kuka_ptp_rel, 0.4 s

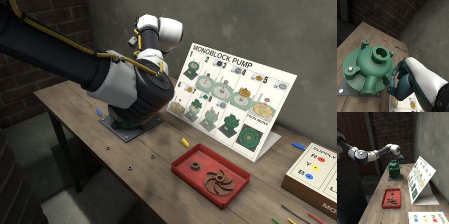R joints 12 49 88 66 -65 -21, 483 -458 193, 1 8 -100, 95 32 3, 3, tips 18 33 106, 19 60 108, 7 43 74, -10 40 65, -22 39 59. Torso joints 443. Base. Camera -315 -438 592, 82 -9 -57, -12 -99 -1

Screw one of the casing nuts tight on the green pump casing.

PTP_REL {A1 7.86, A2 -1.61, A3 -9.74, A4 8.47, A5 -10.00, A6 -22.83}
GRIP(0.1)
SET_thumb({thumb_x 0.1, thumb_y 5.2, thumb_z -3.7})
SET_index({index_x 1.0, index_y -6.3, index_z -4.6})
SET_middle({middle_x 0.0, middle_y 0.0, middle_z -3.1})
SET_ring({ring_x 0.1, ring_y 0.0, ring_z -2.8})
SET_little({little_x 0.8, little_y 0.0, little_z -3.0})
